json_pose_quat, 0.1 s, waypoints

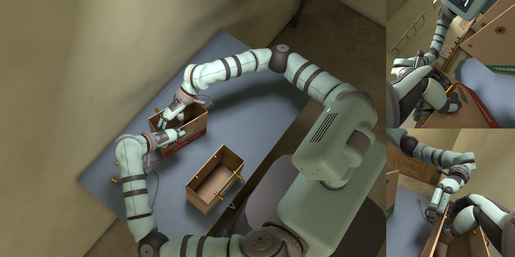R 510 66 174, -22 33 -92, 44 87 21, 30, tips 13 18 104, 18 61 105, 3 61 105. L 484 78 162, -5 -39 -92, 40 84 -37, 12, tips 15 -22 91, 14 -57 92, 5 -36 63. Base. Camera 172 406 1310, 23 -31 -92, -80 -60 0
{"right": {"position": [0.510, 0.066, 0.174], "rotation": [0.145, -0.207, -0.957, -0.141], "gripper": 0.030, "thumb": [0.013, 0.018, 0.104], "index": [0.018, 0.061, 0.105], "middle": [0.003, 0.061, 0.105]}, "left": {"position": [0.484, 0.078, 0.162], "rotation": [0.018, 0.202, 0.959, -0.199], "gripper": 0.012, "thumb": [0.015, -0.022, 0.091], "index": [0.014, -0.057, 0.092], "middle": [0.005, -0.036, 0.063]}, "base": [0.000, 0.000, 0.000]}

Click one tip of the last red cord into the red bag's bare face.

{"right": {"position": [0.510, 0.065, 0.173], "rotation": [0.145, -0.208, -0.957, -0.142], "gripper": 0.031, "thumb": [0.013, 0.018, 0.105], "index": [0.018, 0.060, 0.105]}, "left": {"position": [0.467, 0.083, 0.160], "rotation": [0.018, 0.204, 0.958, -0.199], "thumb": [0.015, -0.023, 0.091], "index": [0.015, -0.057, 0.092], "middle": [0.005, -0.037, 0.064]}}
